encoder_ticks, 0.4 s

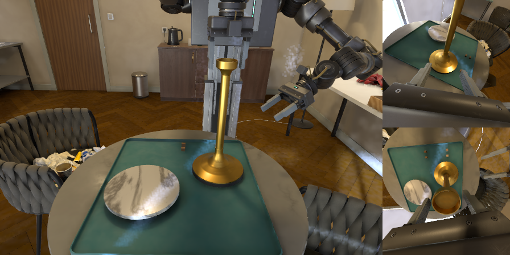R joints 115 4 -111 86 -73 26 160, 542 -55 1117, -1 0 -100, -20 98 0, 79. L joints 37 45 -50 114 -47 -8 -124, 487 111 955, 27 -79 -55, -95 -32 0, 70. Torso joints 809. Base. Camera 1194 -124 1250, -89 -4 -46, -5 100 2
3356,2097,783,3032,1222,2348,3868,79,2469,2559,1483,3342,1511,1954,642,70,809,0,0,2048

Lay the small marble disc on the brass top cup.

3452,2127,735,3062,1254,2432,3691,84,2469,2558,1482,3341,1511,1952,642,70,810,0,0,2048
